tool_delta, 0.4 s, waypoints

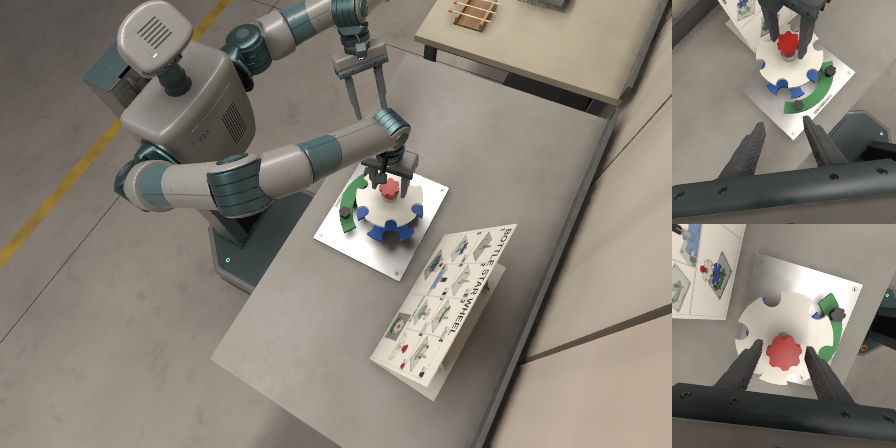R 24 1009 540, 0 100 0, -92 0 40, 69. L -16 925 737, 14 92 -36, -94 0 -35, 62. Base. Camera 1204, -11 91 40, 99 12 0

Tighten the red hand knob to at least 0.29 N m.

R504501477499500500500 L500500500500500500500 B500500500
